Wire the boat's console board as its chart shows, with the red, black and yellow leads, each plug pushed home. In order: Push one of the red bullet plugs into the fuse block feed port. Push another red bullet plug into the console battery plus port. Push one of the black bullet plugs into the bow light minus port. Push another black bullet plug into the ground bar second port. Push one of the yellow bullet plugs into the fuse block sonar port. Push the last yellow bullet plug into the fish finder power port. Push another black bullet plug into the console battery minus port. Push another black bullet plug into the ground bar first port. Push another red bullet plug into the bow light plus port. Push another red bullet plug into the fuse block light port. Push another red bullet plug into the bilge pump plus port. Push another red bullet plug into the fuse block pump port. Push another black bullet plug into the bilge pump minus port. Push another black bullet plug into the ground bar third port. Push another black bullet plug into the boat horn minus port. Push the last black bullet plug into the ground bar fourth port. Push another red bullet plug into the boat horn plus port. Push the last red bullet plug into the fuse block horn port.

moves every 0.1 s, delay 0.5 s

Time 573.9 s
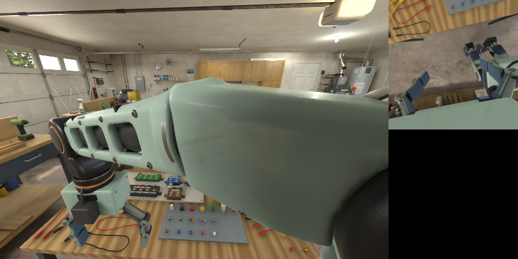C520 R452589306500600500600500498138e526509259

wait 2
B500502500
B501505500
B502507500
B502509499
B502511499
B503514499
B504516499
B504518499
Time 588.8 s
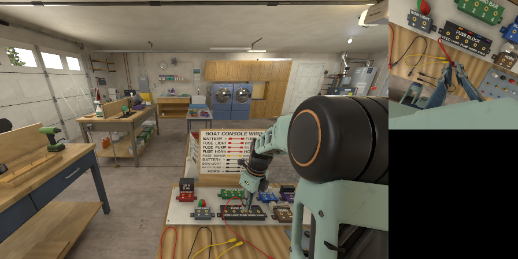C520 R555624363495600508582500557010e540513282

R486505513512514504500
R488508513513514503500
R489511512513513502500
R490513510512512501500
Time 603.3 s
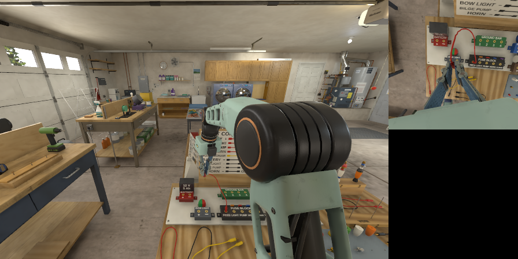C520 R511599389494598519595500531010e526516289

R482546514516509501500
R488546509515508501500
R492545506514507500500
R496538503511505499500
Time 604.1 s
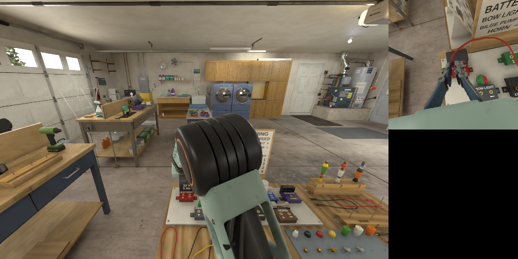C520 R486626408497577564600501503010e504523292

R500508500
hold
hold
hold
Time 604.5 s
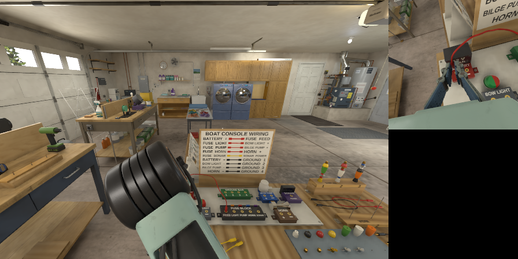C520 R484640409501569572600501498010e484534292

hold
hold
R500502499
R500504498
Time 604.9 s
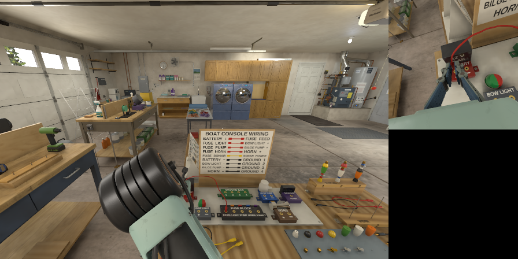C520 R484644409501569572600501498010e481537293

R500506498501500500500
R500507498
R499507499
R500506499
R500505500
R500504500
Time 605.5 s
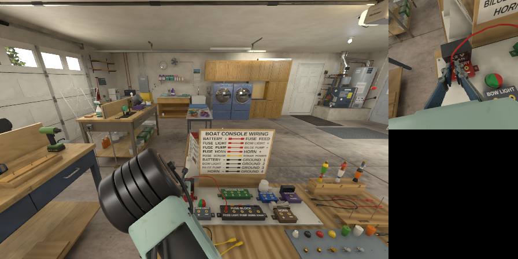C520 R484645408501569572600501498010e481537293

R500503500
R500503500
hold
hold
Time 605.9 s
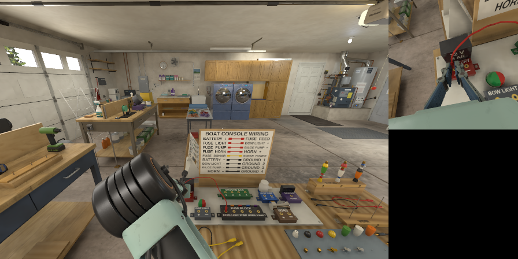C520 R484648408501568573600500498010e478539293

R500504500
R500506500
R500509499
R500512499
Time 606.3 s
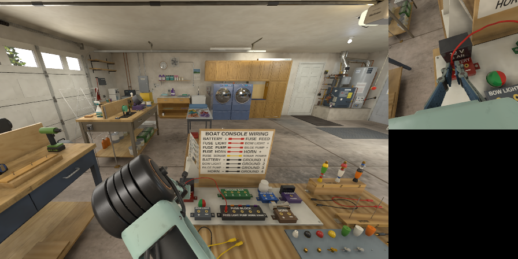C520 R484650408501568573600501498010e478540294

R500514499
R500516499
R500514499
hold
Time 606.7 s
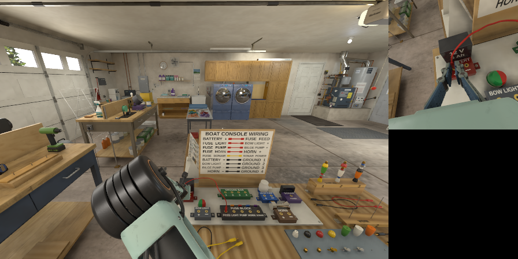C520 R484650408501568573600501498010e477541294

R501510499
R501506500
R501502500
R501499500498500499500
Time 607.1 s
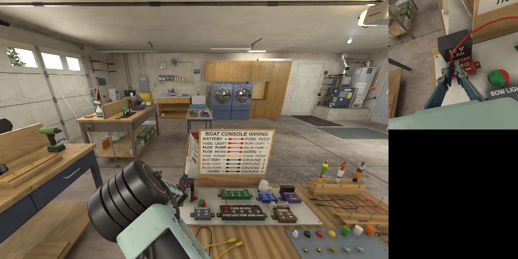C519 R484653408501567575600501498010e475544295

hold
R501499500
hold
hold
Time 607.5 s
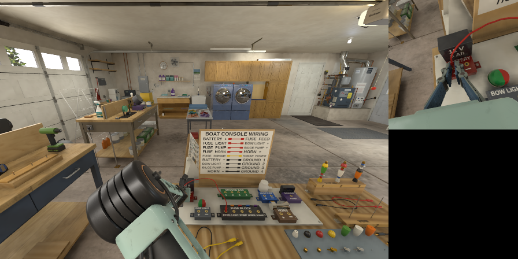C519 R484652408501567574600501498010e475543295

R501499500500500500516
hold
hold
hold
hold
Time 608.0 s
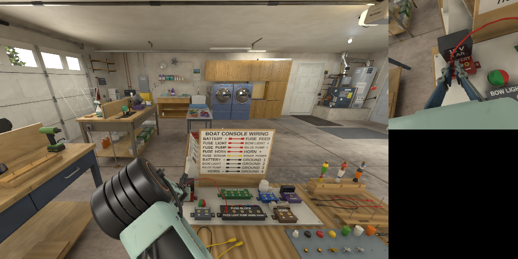C520 R484652408501568573600500498010e476542295

hold
R499498499
R499495498
R500489494499501500500
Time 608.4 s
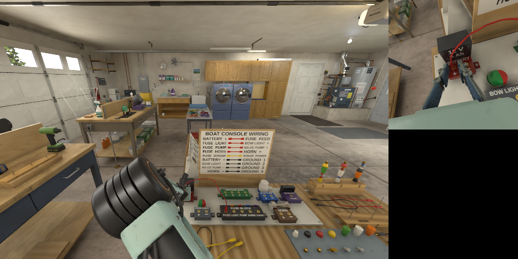C520 R484652408501568573600501498026e477542295

R501483490498502500500
R503481487496504500504
R506481484493506500500
R509484480490509501500
R511488478488511501500
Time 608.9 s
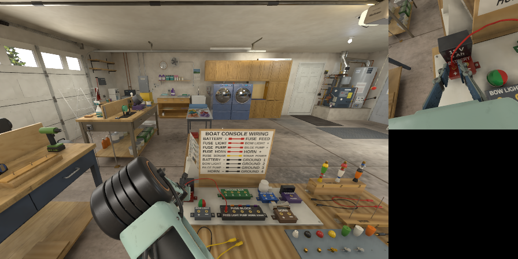C520 R484651407501568573600501498026e477541294

R512492477487513502500
R513495477487513503500
R515496476487513503500
R515497476486513504500e515492501
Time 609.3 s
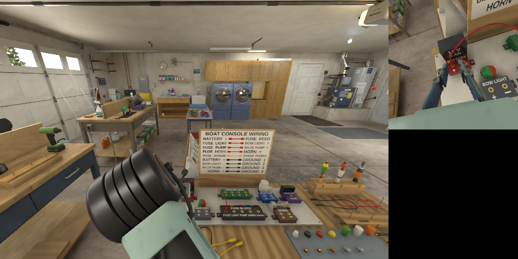C520 R485643402505573569600500492030e482533288

R515498476487513505500
R514499476487512506500
R515499476487512506500
R515499477488513506500
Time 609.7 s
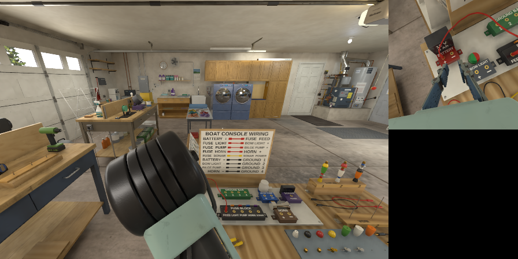C520 R491639392514584552597500474030e491526286

R515500477488513507500
R515500476489513508500
R515501476489513508500
R515501476489512508500
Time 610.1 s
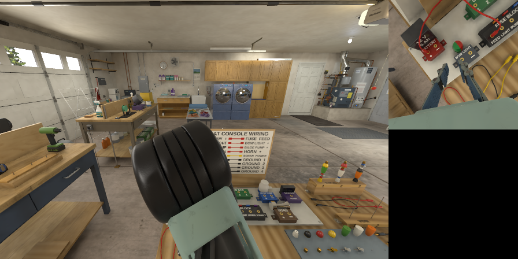C520 R497638381515594532590501456030e497523287

R515501477490512509500
R515501477490513510500
R514501477491513510500
R514501477491512510500
